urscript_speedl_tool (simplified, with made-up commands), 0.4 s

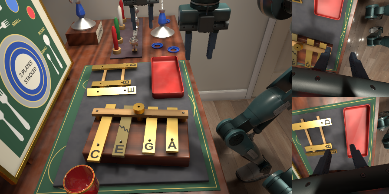R -28 284 728, -1 100 0, 100 1 9, 45. L 121 287 513, -1 100 0, 100 1 -2, 45. Base. Camera 504, -4 64 77, 100 6 0

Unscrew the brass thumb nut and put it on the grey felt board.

right: speedl(in_tool([0.000, 0.000, 0.000, 0.00, 0.00, 0.00]), a=5)
right: rq_move(152)
left: speedl(in_tool([0.000, 0.000, 0.000, 0.00, 0.00, 0.00]), a=5)
left: rq_move(151)
set_base([0.155, 0.118, -0.170])
